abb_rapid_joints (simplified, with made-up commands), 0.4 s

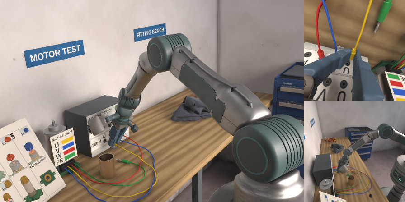R joints 21 61 72 29 26 -45, 777 -230 878, 45 6 -89, -2 100 6, 10. Torso joints 235. Camera -140 625 1498, 59 -74 -33, -80 -60 -6
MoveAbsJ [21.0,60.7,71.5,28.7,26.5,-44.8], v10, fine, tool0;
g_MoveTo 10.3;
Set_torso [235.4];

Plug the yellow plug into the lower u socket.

MoveAbsJ [20.7,62.9,66.6,25.5,29.2,-41.9], v50, fine, tool0;
g_MoveTo 0.0;
